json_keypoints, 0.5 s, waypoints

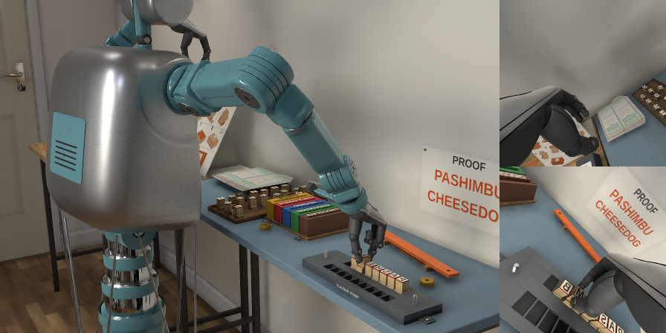R 291 -546 54, -8 1 -100, 98 -18 -9, 5, tips 15 31 124, 16 58 126, 7 45 63. L 412 250 429, 0 0 -100, -100 0 0, 39, tips 15 -19 124, 24 -74 125, 6 -74 125. Base. Camera -729 -1403 589, 61 75 -24, 77 -64 -3
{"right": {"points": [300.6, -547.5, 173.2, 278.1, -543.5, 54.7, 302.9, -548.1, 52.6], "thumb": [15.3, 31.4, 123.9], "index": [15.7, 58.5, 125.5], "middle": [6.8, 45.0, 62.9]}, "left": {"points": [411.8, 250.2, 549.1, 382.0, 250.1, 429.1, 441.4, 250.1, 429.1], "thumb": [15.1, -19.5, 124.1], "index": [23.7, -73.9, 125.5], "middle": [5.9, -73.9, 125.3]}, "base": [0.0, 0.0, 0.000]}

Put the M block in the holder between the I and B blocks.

{"right": {"points": [288.9, -545.6, 167.6, 280.7, -544.0, 47.5, 300.3, -547.6, 47.8], "thumb": [17.4, 48.9, 118.4], "index": [18.8, 40.5, 118.7]}, "left": {"points": [411.8, 251.1, 549.4, 382.2, 251.0, 429.3, 441.6, 251.0, 429.4], "thumb": [15.4, -19.7, 124.4], "index": [23.8, -73.2, 125.6], "middle": [5.9, -74.1, 125.3]}, "base": [0.2, 0.2, 0.000]}
